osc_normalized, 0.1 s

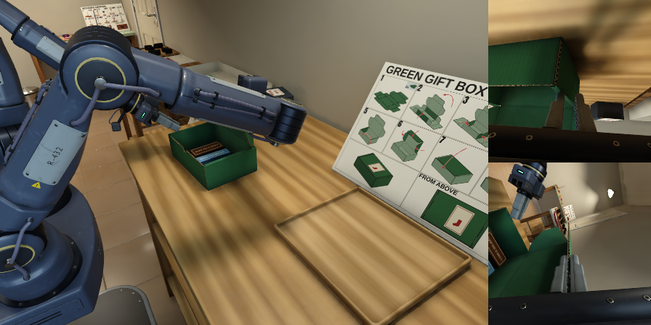R 555 -98 234, 2 100 -2, 20 1 98, 2. L 469 123 89, 73 -18 -66, 23 97 -1, 14. Base. Camera 233 -760 478, 40 76 -52, 87 -50 -6

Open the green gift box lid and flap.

[0.000, 0.000, 0.000, 0.000, 0.000, 0.000, 0.71, 0.000, 0.000, 0.000, 0.000, 0.000, 0.000, 0.75, 0.000, 0.000, 0.000]
